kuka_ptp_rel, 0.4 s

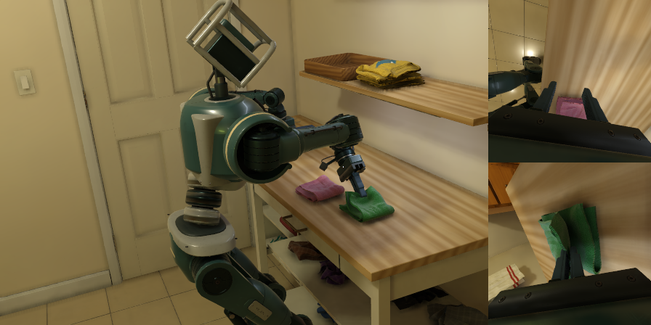R joints 86 -14 -116 56 86 -107 69, 463 -23 828, 1 -68 -74, -2 74 -68, 5. L joints 59 81 -58 133 83 -91 -40, 337 313 913, 9 0 -100, 100 -1 9, 50. Torso joints 349. Base. Camera -376 -1358 1524, 30 89 -33, 93 -35 -9

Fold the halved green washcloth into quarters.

R: PTP_REL {A1 -0.84, A2 -2.06, A3 0.09, A4 -2.85, A5 -0.25, A6 -0.31, A7 -0.70}
R: GRIP(0.0)
